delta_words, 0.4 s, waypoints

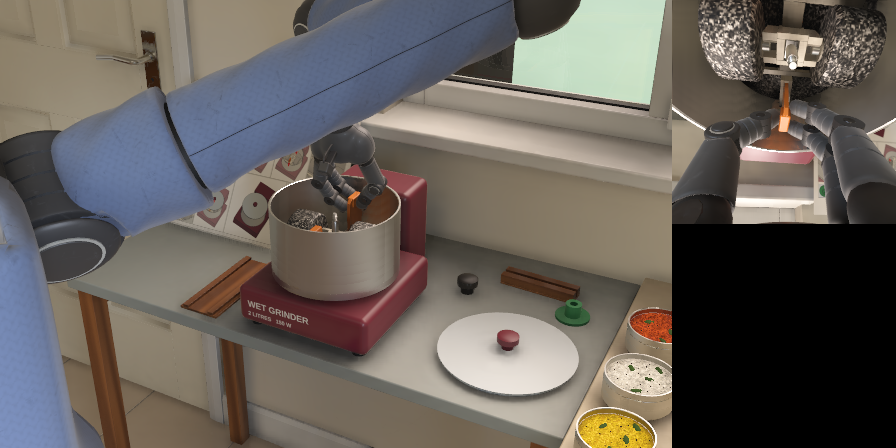R 20 677 1412, 15 93 33, -90 -1 43, 7, tips 0 -15 177, 15 16 178, -15 14 178. Base. Camera 867, -1 46 89, 100 2 0

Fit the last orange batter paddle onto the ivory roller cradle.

R right 2 down 1 near 1 cw 1 close 7t500515494i500490497m500484493 B500500500
